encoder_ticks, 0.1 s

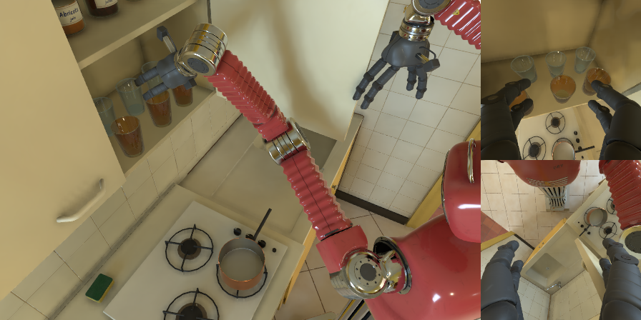R joints 160 -8 -117 47 -16 115 145, 321 63 1778, 0 0 -100, 0 100 0, 126, tips 18 -74 147, 18 74 147, -18 74 147, -18 -74 147. L joints 109 8 34 72 130 109 -123, 519 584 1786, 67 39 -63, 50 -86 0, 94, tips 18 55 147, 18 -55 147, -18 -55 147, -18 55 147. Torso joints 760. Camera -200 576 2232, 66 -18 -73, -27 -96 0
3865,1956,718,2586,1866,3360,3703,126,18,-74,147,18,74,147,-18,74,147,-18,-74,147,3286,2135,2436,2871,3524,3284,653,94,18,55,147,18,-55,147,-18,-55,147,-18,55,147,760

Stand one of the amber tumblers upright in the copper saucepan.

3864,1955,718,2584,1866,3361,3703,126,18,-74,147,18,74,147,-18,74,147,-18,-74,147,3282,2125,2451,2875,3513,3262,652,91,18,51,147,18,-53,147,-18,-53,147,-18,53,147,760
